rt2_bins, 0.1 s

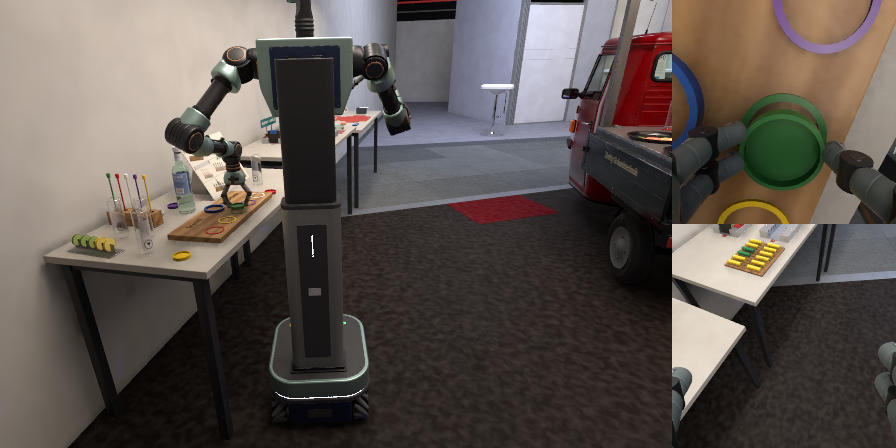R 580 -259 1296, 74 18 -64, 23 -97 0, 126, tips 0 -75 146, 12 74 147, -12 74 147. L 189 329 861, 0 0 -100, 0 -100 0, 52, tips 0 35 145, 12 -34 147, -12 -35 147. Base. Camera -1471 -56 1430, 93 -2 -38, -3 -100 -2

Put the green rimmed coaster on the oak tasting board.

0 128 128 128 128 128 128 0 128 128 128 128 128 128 128 128 128 128 128 128 128 128 128 178 128 128 128 128 128 128 128 128 128 128 128 128
